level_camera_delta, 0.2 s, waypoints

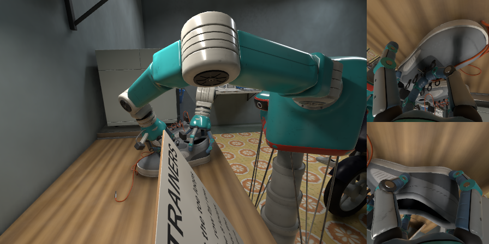R 42 308 628, -20 92 -34, 89 3 -45, 86, tips 0 -54 124, 59 0 123, 0 45 123, -58 0 124. L -72 281 572, 33 90 28, -83 42 -36, 0, tips 0 4 111, 76 0 121, 0 -8 112, -76 0 121. Base. Camera 364, -1 30 95, 100 3 0

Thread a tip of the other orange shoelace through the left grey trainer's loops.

R499501500499501500485t501530495i446504488m512456483r534505497 L501501500491506497501t500483483i500500500m500525474r500500500 B500500500
